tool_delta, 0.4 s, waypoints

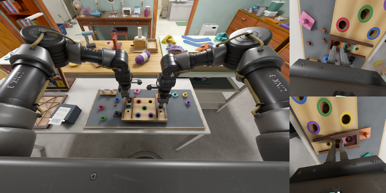R 106 536 348, 0 100 0, 0 0 100, 12. L -113 535 389, -1 100 0, 1 0 -100, 12. Base. Head 1 53. Camera 623, 0 80 60, 100 0 0

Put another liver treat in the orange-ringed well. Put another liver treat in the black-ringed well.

R499498502500500500498 L501498502500501502498 B500500500
